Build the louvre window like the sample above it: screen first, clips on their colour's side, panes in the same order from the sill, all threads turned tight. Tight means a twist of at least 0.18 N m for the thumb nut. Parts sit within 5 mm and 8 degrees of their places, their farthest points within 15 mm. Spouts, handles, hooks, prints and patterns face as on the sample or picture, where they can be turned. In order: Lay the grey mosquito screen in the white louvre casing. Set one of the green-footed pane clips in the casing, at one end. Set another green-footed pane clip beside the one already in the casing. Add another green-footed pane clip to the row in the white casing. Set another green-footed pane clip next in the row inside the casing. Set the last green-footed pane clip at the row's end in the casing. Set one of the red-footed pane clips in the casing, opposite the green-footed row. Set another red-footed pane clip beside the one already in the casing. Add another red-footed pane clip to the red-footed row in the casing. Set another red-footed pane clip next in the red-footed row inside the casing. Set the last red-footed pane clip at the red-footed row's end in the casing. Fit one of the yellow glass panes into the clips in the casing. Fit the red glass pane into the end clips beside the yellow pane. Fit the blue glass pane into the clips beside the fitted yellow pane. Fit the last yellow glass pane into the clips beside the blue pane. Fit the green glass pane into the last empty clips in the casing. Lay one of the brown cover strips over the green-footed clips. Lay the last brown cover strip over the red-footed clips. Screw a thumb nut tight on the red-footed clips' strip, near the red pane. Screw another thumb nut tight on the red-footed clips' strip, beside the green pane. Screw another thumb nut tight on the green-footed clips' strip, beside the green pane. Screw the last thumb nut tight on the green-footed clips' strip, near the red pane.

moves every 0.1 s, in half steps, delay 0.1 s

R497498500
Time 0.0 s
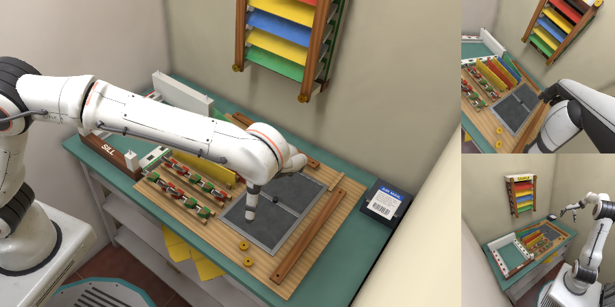C546 R522674392500600500543500590137t521485675i530648677m506649678r482650673l460647646e412593373

hold
Ri501500500m501500500r500485502l500497502
Ri503500500m502500500r501441491l502469509
Ri503500500m503500500r502416458l509424494
Rr503430425l510414454
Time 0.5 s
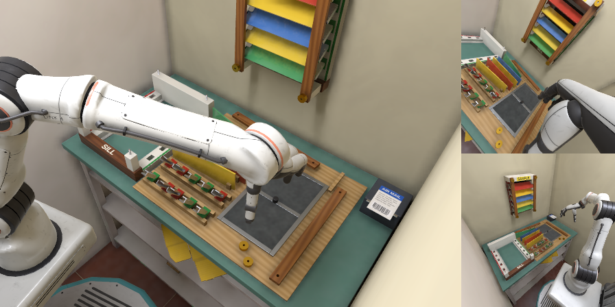C546 R522674392500600500543500590137t521485675i532648677m508649678r483588661l464608655e412593373

Rr502470440l506446436
Rr501494471l501487452
Rr501500495l499502479
Ri501500500r501500497l501500495
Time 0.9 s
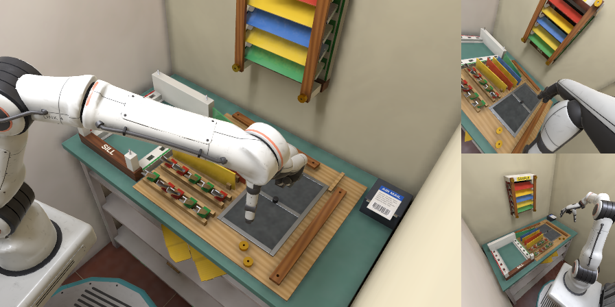C546 R522674392500600500543500590137t521484675i533648677m509649678r485557601l469555589e412593373

R499502502r500501493l501500495
R497510500e500510500
R497520500r500500497e500524500
R497530500r500500499e500534500
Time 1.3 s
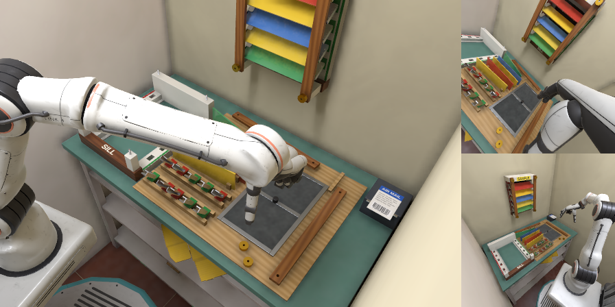C546 R522676392500600500543500590137t521484675i534648677m509649678r486557594l470555585e412593373

R499538502e500540500
R497548500e500542500
R497550500e500542500
R497544500e500540500
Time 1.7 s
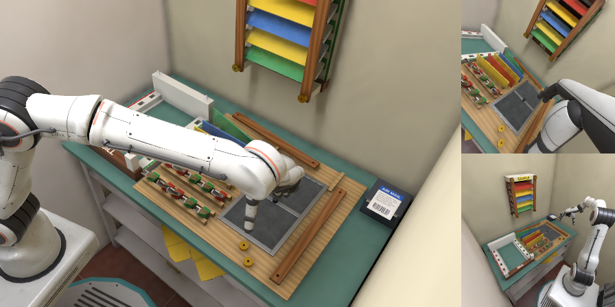C546 R522687392500600500543500590137t521484675i534648677m509649678r486557594l470555584e412604373

R499538502e500540500
R499538502e500540500
R497536500e499540502
R497536500e497540500
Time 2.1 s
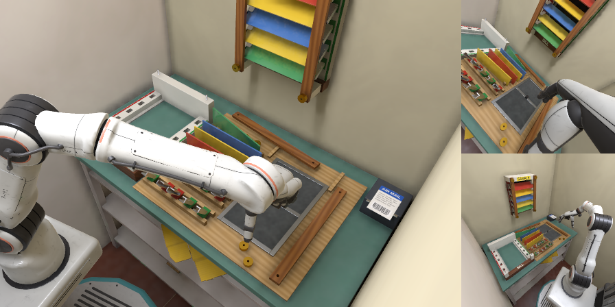C546 R522695392500600500543500590137t521484675i534648677m509649678r486557594l470555584e412611373

R497538500e500540500
R499538502e500540500
R499538502e500540500
R497538500e500540500
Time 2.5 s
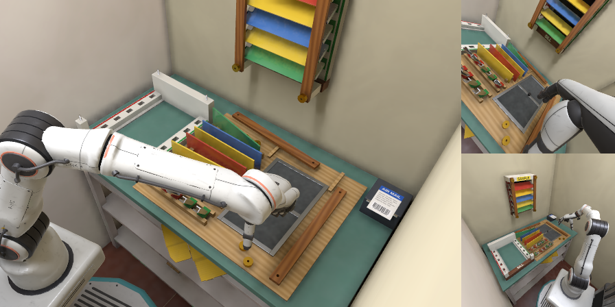C546 R522704392500600500543500590137t521484675i534648677m509649678r486557594l470555584e412620373

R497538500e499540502
R497538500e499540502
R497534500e499538502
R497536500e500538500
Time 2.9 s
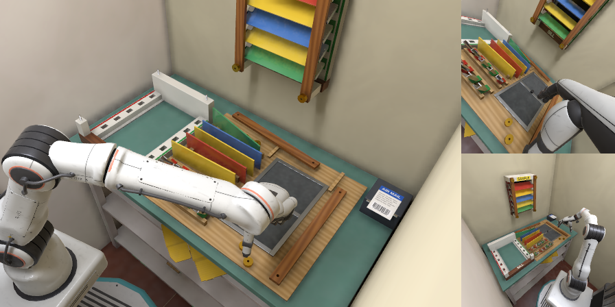C546 R522713392500600500543500590137t521484675i534648677m509649678r486557594l470555584e412631373

R499538502e500540500
R499538502e500540500
R497536500e499540502
R497528500e497540500
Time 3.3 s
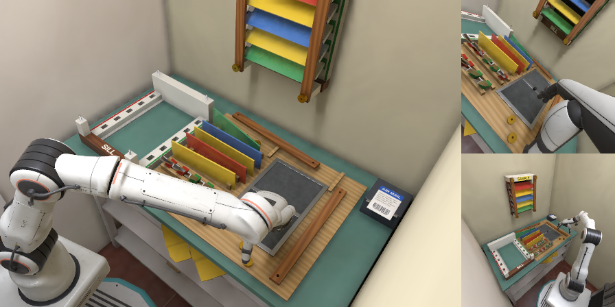C546 R522722392500600500543500590137t521484675i534648677m509649678r486557594l470555584e412639373

R497518500e497532500
hold
hold
hold
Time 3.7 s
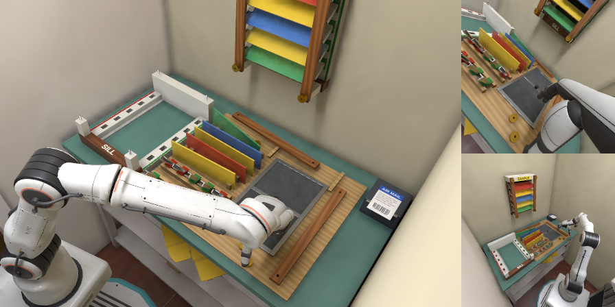C546 R522724392500600500543500590137t521484675i534648677m509649678r486557594l470555584e412644373

hold
hold
R505502517500504500500t500502501i500495501m500498500
R509506533500506500500t500507502i500490501m500493500
R510508542500508500500t500511501i500486500m500488500
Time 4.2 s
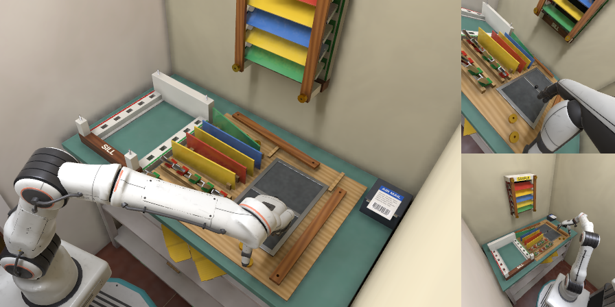C546 R523725394500600500544500590137t521486676i534645678m509648678r486557594l470555584e412644374

R508506540498510499500t500512501i500488500m500488500
R510506542500510497500t500511500i500489500m500488500
R511506540500512497500t500510500i500487500m500488500
R510504539501512498500t500510500i500488500m500488500
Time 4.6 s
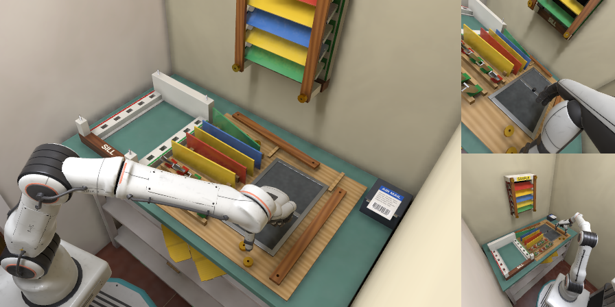C546 R525727402500600500550500587112t521499677i534630678m509634678r486557594l470555584e412643376

R508504540501512498500t500510500i500488500m500488500
R510504539500512497500t500510500i500488500m500488500
R510504542501512498500t500509500i500488500m500488500
R511504540501512498500t500509500i500488500m500488500
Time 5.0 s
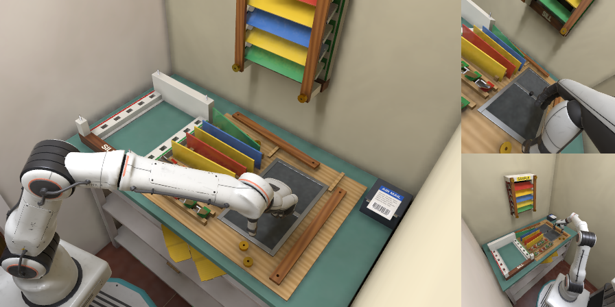C546 R528728411500600500558500581084t521511677i534614678m509618678r486557594l470555584e412643379

R513504541500514497500t500509500i500488500m500488500
R514504540500514497500t500510500i500488500m500488500
R513502538501512498500t500510500i500489500m500488500
R514502540501512498500t500511500i500495500m500488500
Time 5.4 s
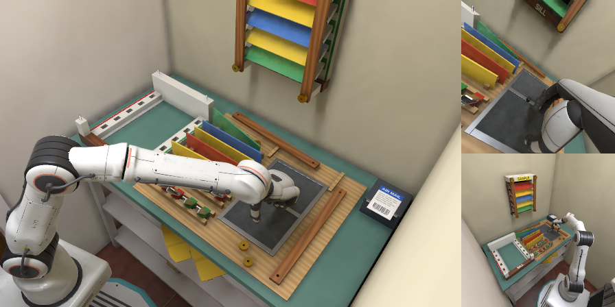C546 R531729420500600500566500575057t521523677i534598678m509603678r486557594l470555584e413644382

R514502537500512497500t500511500i500496500m500495500
R515502538500512497500t500512500m500496500
R515502538501512498500t500504499i500496499m500497499
R515504538501512498500t501515496i499492498m500490497r500500497l501501497
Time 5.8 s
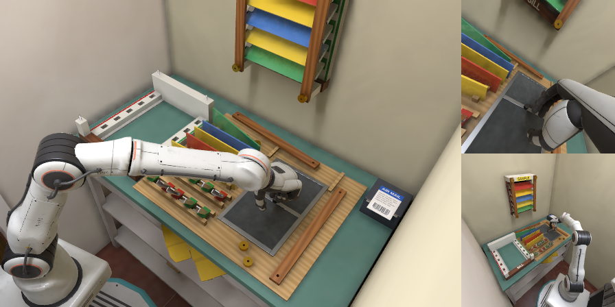C546 R534730429500600500573500568035t522536677i534591678m509593678r486557594l470555584e414645385

R515504538500510497500t500502500i499500500m500499500r500499500l501500500
R517502537500510497500t501512498i499497499m500497499r500500498l500500499
R516506534500510500500t499495502i501505501m500505502r500500501l500500502
R514516530500506500500t499497501i501503501l500500501
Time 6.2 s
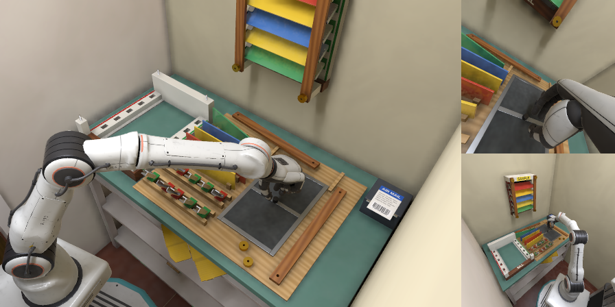C546 R538731437500600500578500562022t522545676i533588677m509588677r486557593l470556583e417647389

R511522522501504498500
R504522511r500500501
R499516502
hold
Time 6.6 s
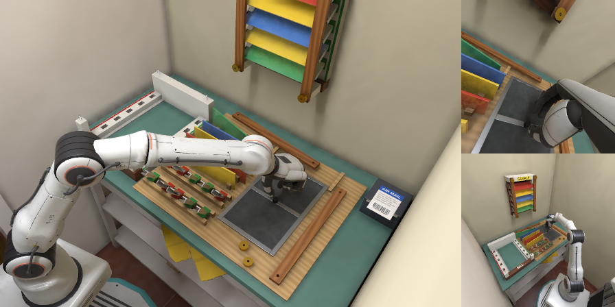C546 R541736442500600500581500559027t521542677i534591678m509591678r486557594l470556584e420649391

hold
R498498499
hold
hold
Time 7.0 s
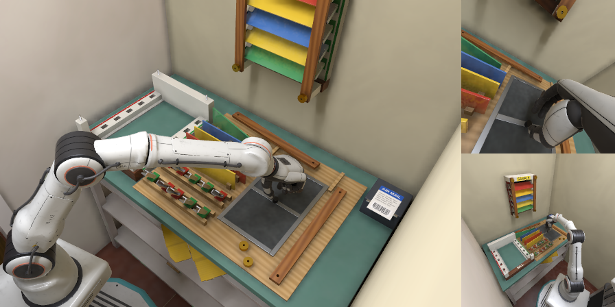C546 R541737442500600500581499559028t521542677i534591678m509591678r486557594l470555584e421649391

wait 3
R496496499
hold
R496496499
hold
hold
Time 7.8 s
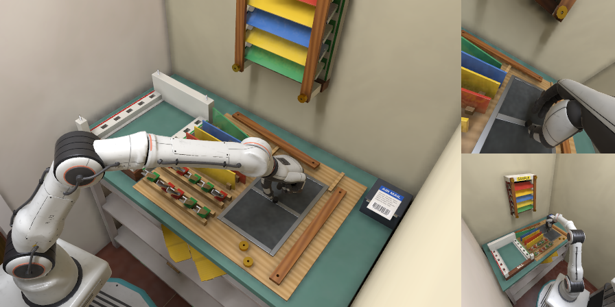C546 R541737442500600500581499559028t521542677i534591678m509591678r486557594l470555584e420649391

R500512500
R500526500
R499536502
R499532502
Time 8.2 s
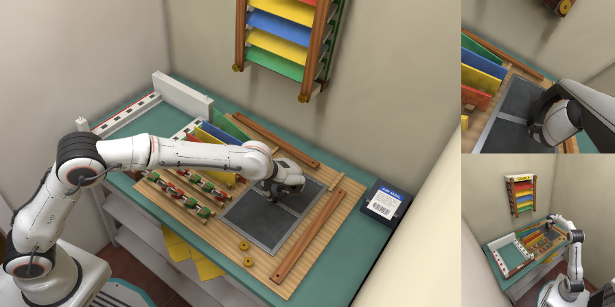C546 R541741442500600500581500559028t521542677i534591678m509591678r486557594l470555584e421650391

R497528500
R498518499
R498508499
hold
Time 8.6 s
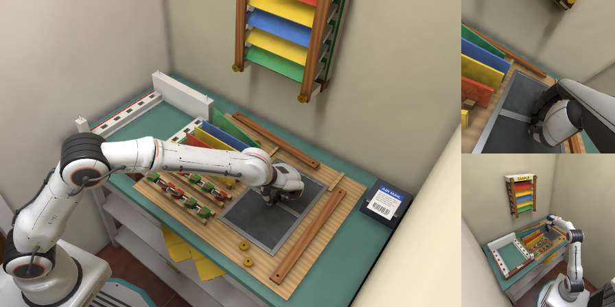C546 R541747443500600501581500559028t521542677i534591678m509591678r486557594l470555584e423651392

hold
Rt500506500i500494500m500494500
hold
Ri500494500m500494500
Rt500505500i500494500m500494500
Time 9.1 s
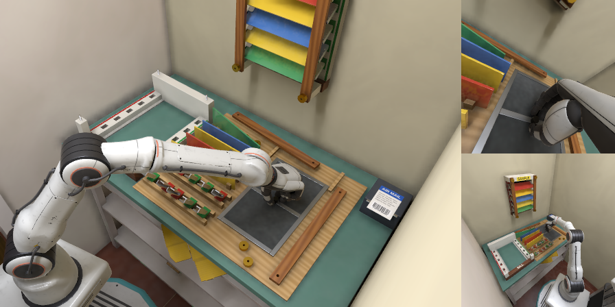C546 R541747442500600500581500559018t521547677i534585678m509586678r486557594l470555584e423651392

Rt500505500i500494500m500494500
Rt500502500i500494500m500499500
Rt500503499i500498499m500497498
Rt501513496i499495498m500493497r500500498l501500499
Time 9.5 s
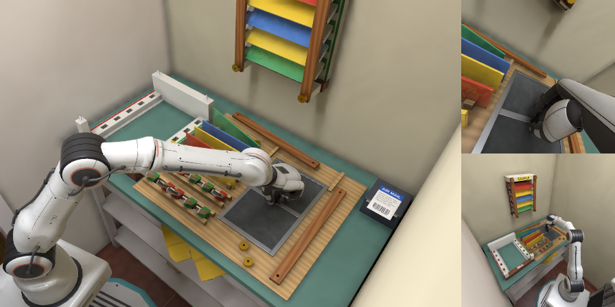C546 R541747442500600501581499559012t521548677i534580678m509583679r486557594l470555584e423651392

Rt502523492i497491496m500488495r500500496l501500496
Rt503529489i497487495m499485493r500500496
Rr500500496l501501496
Rr500500496l501501496
Rr500500496
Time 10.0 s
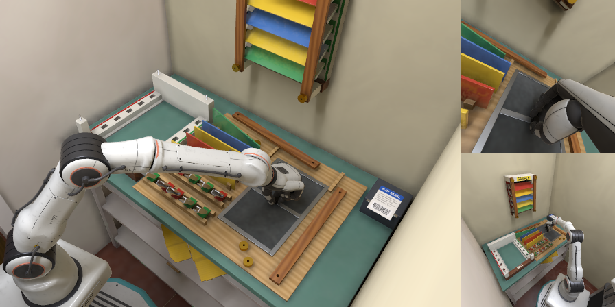C546 R541747443501600501581499559009t521550676i534578678m509583679r486557589l470556580e423651392

Rm499484493r500501496l500501497
Rt504528490r500501496l500501497
R498488499
R498468499r499501496l500501497
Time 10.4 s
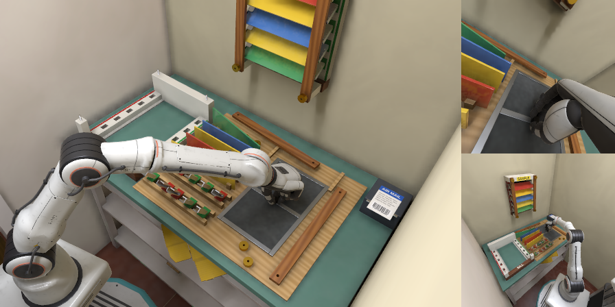C546 R541747442501600501580499559009t521551676i534578678m509583679r486557584l470558575e423651392

R498444499
R498430499
R495418496t506526490m498483491r500502499l500501499
R494402495
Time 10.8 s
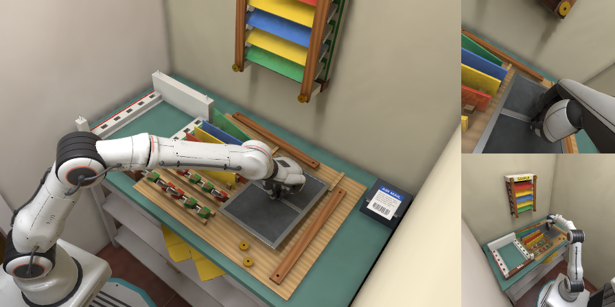C546 R541736442500600501581499559007t521552676i534579678m509582679r486558581l469559573e419649391

R486392491m499486492r500502499
R478392490
R460400489
R444414490t501525491i497487495m500488494r499501499
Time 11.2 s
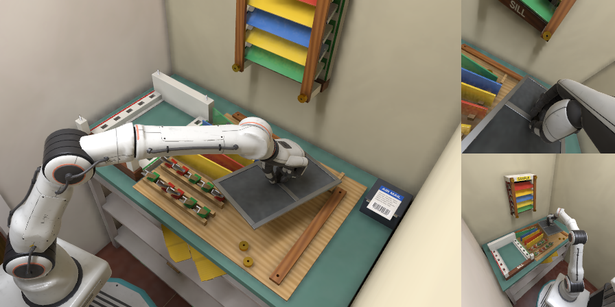C546 R539716441501600501581499559006t524553676i534579678m508580678r486560580l469559572e415646389

R422432498
R407454510
R400474522
R395486531
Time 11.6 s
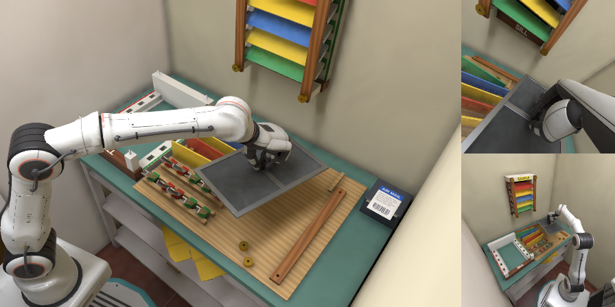C546 R523702440501600501581499559006t523552676i535579678m509580678r485561579l469559572e400639386

R394494538
R398498543499498502500
R401502549
R406504553t500525490
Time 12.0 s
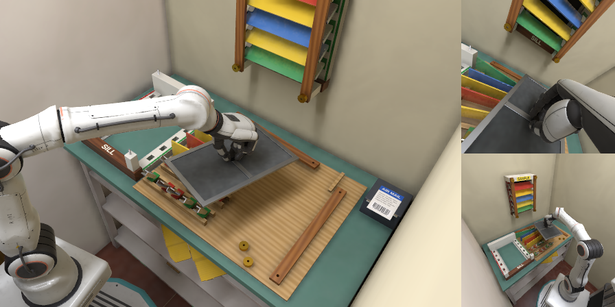C546 R501701448502600501581498559006t523552676i535579678m509580678r485561579l469559572e382635382

R408506554
R408506557
R410504561
R413502563
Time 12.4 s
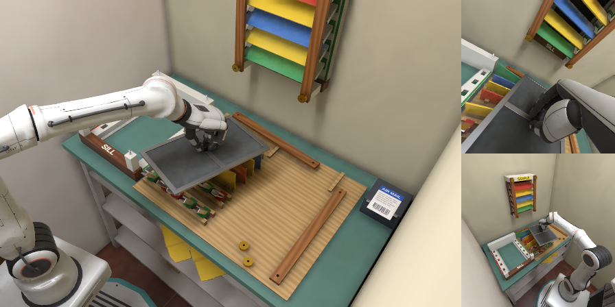C546 R478703461501600500581499559006t523553676i535579678m509581678r485561579l469559572e369634376

R414504564
R416504566
R417504567
R421502569
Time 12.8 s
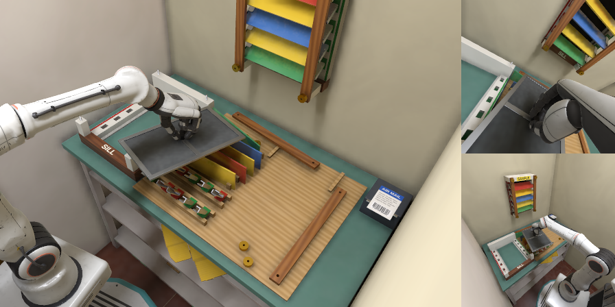C546 R459704475501600500581499559006t523553676i535579678m509581678r485561579l469559572e368634373

R422502574
R424500575
R426500579502498501500
R430500580t499525491i496487495
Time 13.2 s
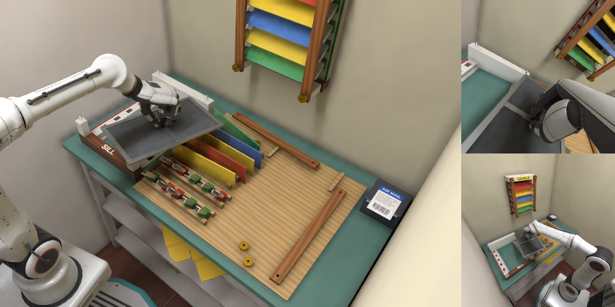C546 R442705491501600500581499559006t523553676i535579678m509581678r485561579l469559572e372634376

R435500581
R438500583
R444500588
R453502590
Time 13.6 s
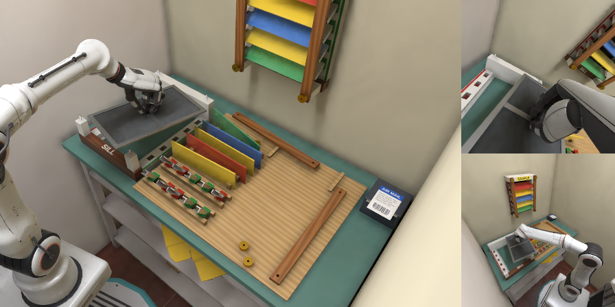C546 R429705507501600500581499559006t522552676i534579678m509581678r485561579l469559572e375634385

R469508580
R487516567
R499526548
R506538528
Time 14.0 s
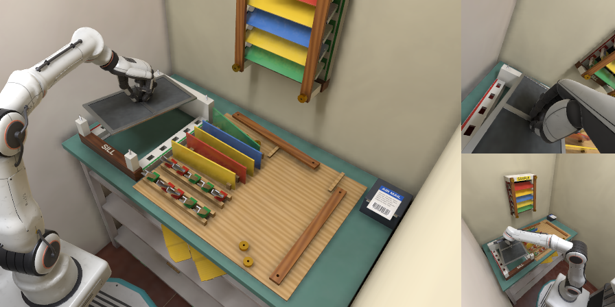C546 R421708525501600499580500559006t522552676i534579678m509581678r485561579l469559572e377637401

R507538511
R504526501
R503514497
hold
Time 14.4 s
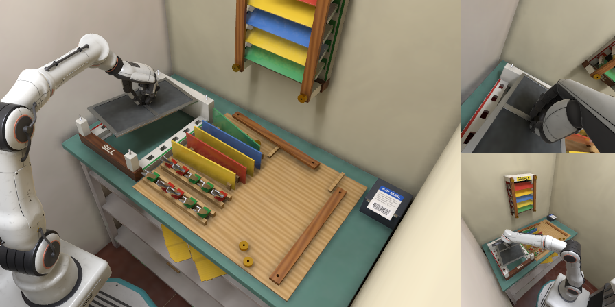C546 R422716530501600500580500560006t521552676i534579678m509581678r485561579l469559572e378639405

hold
hold
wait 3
R501496496
R504496495
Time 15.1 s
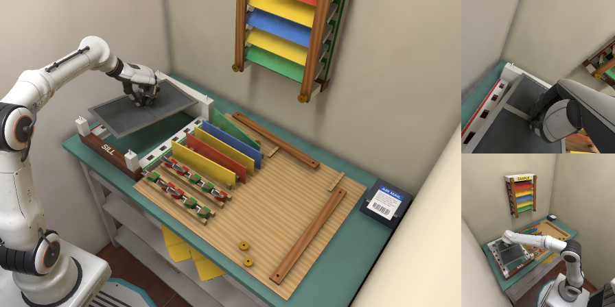C546 R422717530501600501580499560006t521552676i534579678m509581678r485561579l469559572e378639405

hold
hold
hold
R498502493506490499500
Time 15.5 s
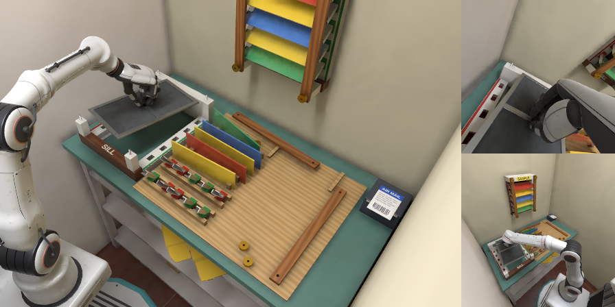C546 R422717530501600501580499560006t521552676i534579678m509581678r485561579l469559572e378638405

R495510491508478499500
R496522489512476502500
R499534492512482502500
R502542494509490502500
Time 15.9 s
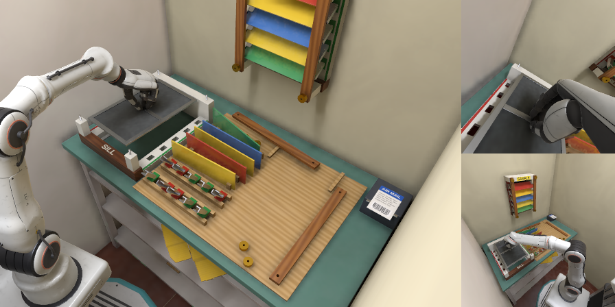C546 R422723529500600507570495571007t521552676i534578678m509581678r485561579l469559572e378637399

R504546498506496505500
R506540502
R508532506503502503500
R509524505
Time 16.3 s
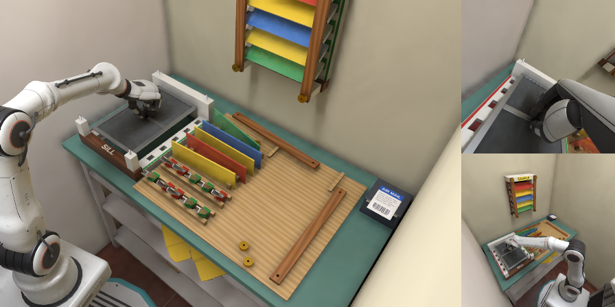C546 R422732529497599510569495572007t521552676i534578678m509581678r485561579l469559572e379637401

R506524502502500501500
R501524498
R501522498
R501518498
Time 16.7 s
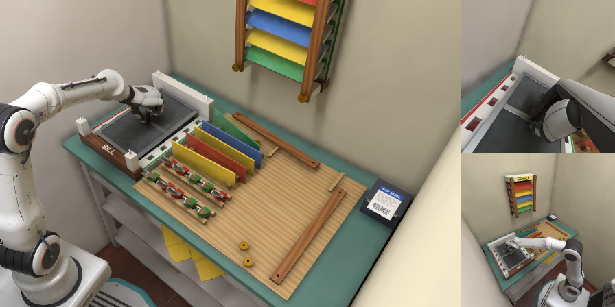C546 R423738530496599511569495572007t521552677i534578678m509581678r485561579l469559572e380638404

R500514497
R504510495
R505504494
R504502495498500496500
